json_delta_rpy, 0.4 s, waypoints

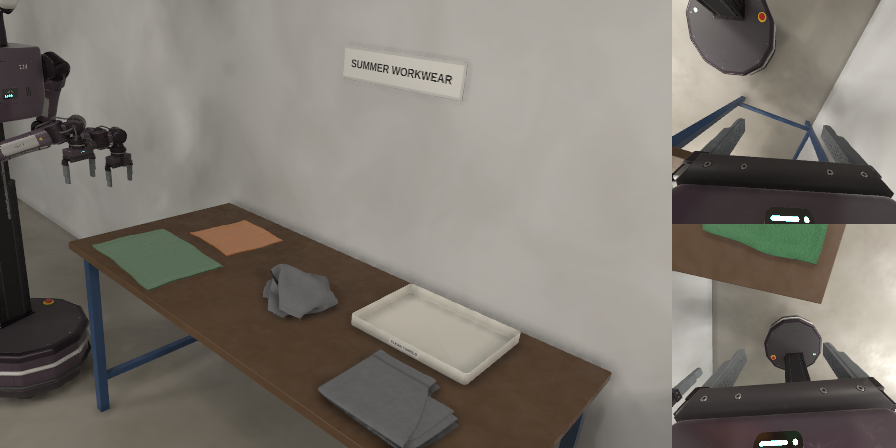R 372 50 1025, 0 0 -100, 0 -100 0, 110. L 279 345 918, 0 0 -100, 0 100 0, 110. Base. Camera 2167 -1512 1757, -37 85 -36, 90 43 8

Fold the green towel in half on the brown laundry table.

{"right": {"position": {"x": 0.5, "y": -1.0, "z": -0.3}}, "left": {"position": {"x": 0.4, "y": -0.8, "z": 0.1}}, "base": {"forward": 13.7, "left": -98.8, "turn_left": 7.2}}
